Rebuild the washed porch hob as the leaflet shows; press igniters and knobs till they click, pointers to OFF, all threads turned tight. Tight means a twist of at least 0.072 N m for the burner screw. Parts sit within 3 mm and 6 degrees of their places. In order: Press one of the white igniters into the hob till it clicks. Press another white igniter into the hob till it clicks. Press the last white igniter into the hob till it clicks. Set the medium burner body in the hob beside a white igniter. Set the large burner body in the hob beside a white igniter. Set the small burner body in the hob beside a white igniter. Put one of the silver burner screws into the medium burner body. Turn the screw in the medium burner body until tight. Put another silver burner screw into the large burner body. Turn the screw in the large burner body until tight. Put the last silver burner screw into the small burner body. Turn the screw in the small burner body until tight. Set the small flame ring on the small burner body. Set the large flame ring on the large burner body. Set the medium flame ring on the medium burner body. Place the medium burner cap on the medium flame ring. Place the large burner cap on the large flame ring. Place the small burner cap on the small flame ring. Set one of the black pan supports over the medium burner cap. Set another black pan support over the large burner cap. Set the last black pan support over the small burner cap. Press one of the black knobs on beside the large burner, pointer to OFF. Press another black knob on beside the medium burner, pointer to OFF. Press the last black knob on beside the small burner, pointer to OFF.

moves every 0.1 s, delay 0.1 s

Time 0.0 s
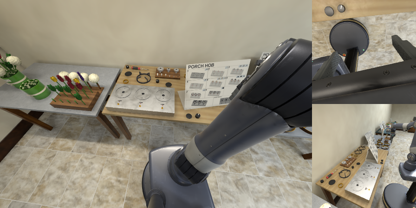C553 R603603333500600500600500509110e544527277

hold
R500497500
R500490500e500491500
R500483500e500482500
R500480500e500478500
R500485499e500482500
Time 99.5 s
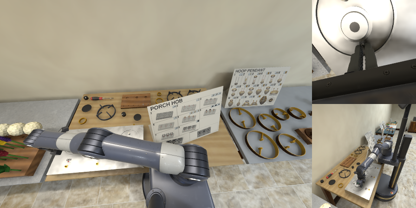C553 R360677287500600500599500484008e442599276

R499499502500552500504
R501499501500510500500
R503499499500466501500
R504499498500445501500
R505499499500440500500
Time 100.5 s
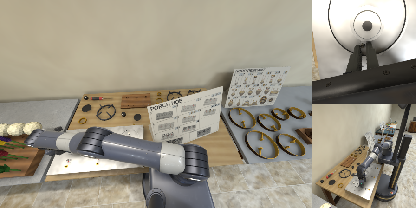C553 R361677287500600500573500569012e443596276

R500499499500534500500
R499499498500555500500
R498499499500559500500
R498499500500560500500
R498499500500559500500
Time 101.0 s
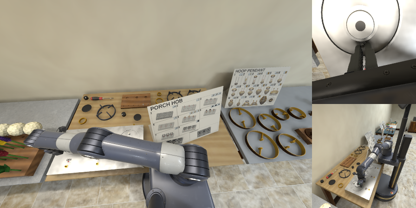C553 R360677287500600500600500505008e442599276

R498499501501559500500
R499499501501551500504
R501499500500510501500
R503499499500465501500
R504499499500444500500
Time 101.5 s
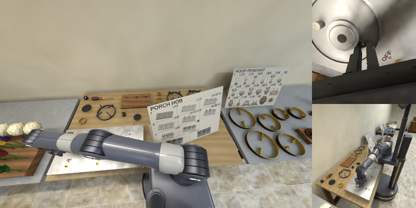C553 R360677287500600500585500447012e442600276

R504499499500444500500
R503499500500465500500
R502499500
hold
hold
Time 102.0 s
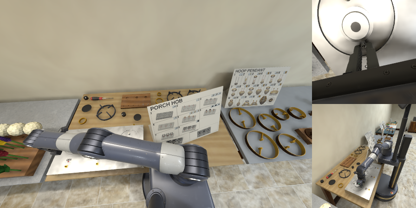C553 R360677287500600501600500508012e442598276

R503499500499475500500
R504499501499450500500
R504499502500442500500
R504499501500449500496
R502499500500489500500
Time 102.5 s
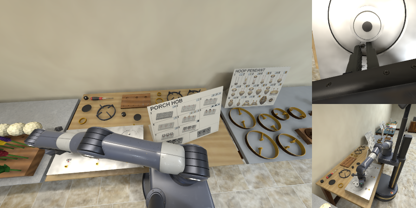C553 R361677287500600500573500568012e443596276

R500499499500534500500
R499499499500556500500
R498499499500560500500
R498499500501558500500
R498499501501560500500
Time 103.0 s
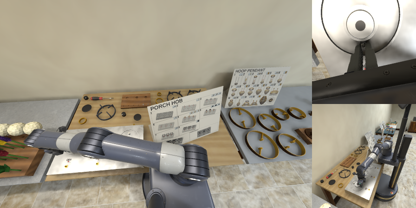C553 R360677286500600500600500506008e442599276

R498499502501560500500
R499499502500551500504
R501499501500510501500
R503499499500466501500
R504499498500445500500
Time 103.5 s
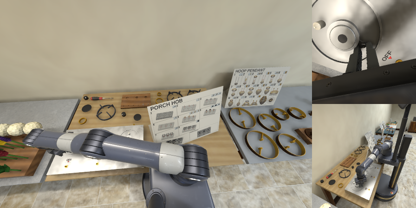C553 R360677287500600500585500447012e442600276

R504499499500441500500
R505499500500440500500
R505499500500441500500
R504499501499441500500
R503499502499448500496
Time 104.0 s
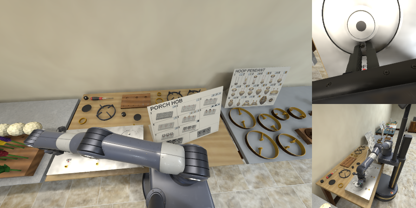C553 R361677287500600500585500552012e442596276

R502499501500490500500
R501499499500534500500
R499499498500555500500
R499499499500559500500
R498499499501559500497
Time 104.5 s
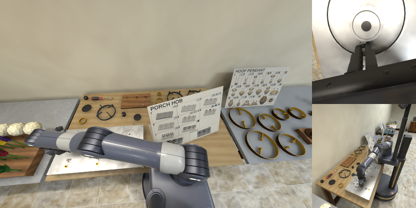C553 R361677287500600500596500528008e442597276

R498499500501559500500
R498499501500559500500
R499499501500550500505
R501499500500510500500
R503500499500466501500
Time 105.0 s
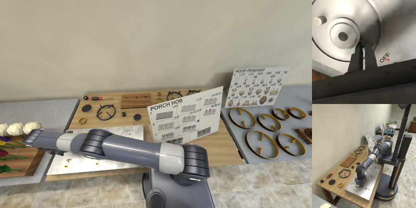C553 R359677287500600500577500437012e442601276

R504500499500445501500
R504499499500440500500
R504499500500441500500
R505499501499441500500
R505498502499440500500
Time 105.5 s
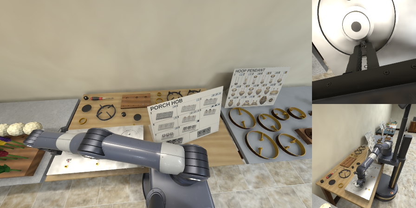C553 R361677287500600500595500532012e442597276

R504499502500449500496
R502500500500491500500
R500499498500535500500
R499499498500555500500
R498499499501559500500
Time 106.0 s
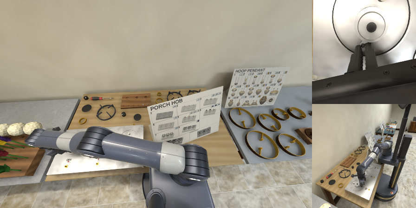C553 R361677287499600500587501549008e443596276

R498500500500560500497
R498500500500560500500
R498500501500560500500
R499500502500551500505
R501499501500510500500
